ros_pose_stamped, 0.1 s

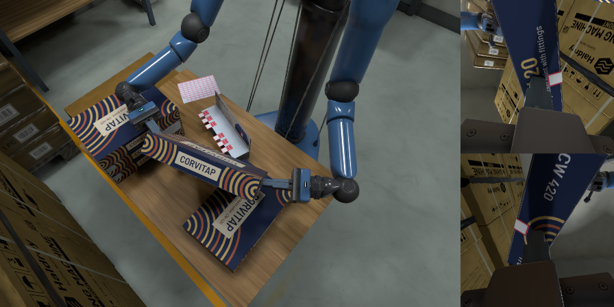R 606 -78 924, 14 99 -6, -99 14 1, 0. L 487 266 911, 61 -79 -4, 77 61 -21, 0. Base. Camera 807 444 1694, -35 -36 -86, -70 71 -1
right_pose: {position: {x: 0.6063, y: -0.0779, z: 0.9241}, orientation: {x: -0.473, y: 0.552, z: 0.453, w: 0.517}}
right_gripper: {position: 0.0000}
left_pose: {position: {x: 0.4868, y: 0.2657, z: 0.9107}, orientation: {x: 0.247, y: 0.678, z: -0.368, w: 0.586}}
left_gripper: {position: 0.0000}
base: {forward: 0.0000, left: 0.0000, turn_left: 0.000}

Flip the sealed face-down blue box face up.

right_pose: {position: {x: 0.6109, y: -0.0602, z: 0.9088}, orientation: {x: -0.439, y: 0.608, z: 0.455, w: 0.480}}
left_pose: {position: {x: 0.4784, y: 0.2701, z: 0.8995}, orientation: {x: 0.181, y: 0.718, z: -0.376, w: 0.557}}
base: {forward: 0.0001, left: 0.0000, turn_left: 0.000}
